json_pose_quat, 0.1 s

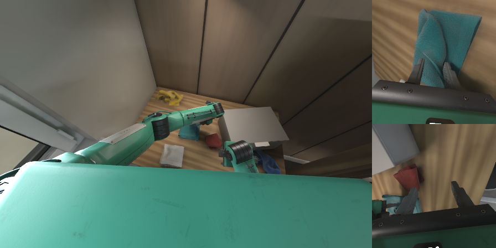R 338 -186 955, 24 0 -97, -97 5 -24, 69. L 595 -36 863, 8 56 -82, -11 -82 -57, 39. Base. Head 3 58. Camera 123 1 1602, 53 3 -85, 5 -100 0
{"right": {"position": [0.338, -0.186, 0.955], "rotation": [0.088, -0.685, 0.719, -0.081], "gripper": 0.069}, "left": {"position": [0.595, -0.036, 0.863], "rotation": [0.295, -0.953, 0.065, -0.022], "gripper": 0.039}, "base": [0.000, 0.000, 0.000], "head": [0.052, 1.012]}

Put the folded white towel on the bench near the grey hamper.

{"right": {"rotation": [0.087, -0.685, 0.719, -0.082]}, "left": {"position": [0.594, -0.036, 0.884], "rotation": [0.242, -0.968, 0.064, -0.016], "gripper": 0.041}, "head": [0.050, 1.011]}
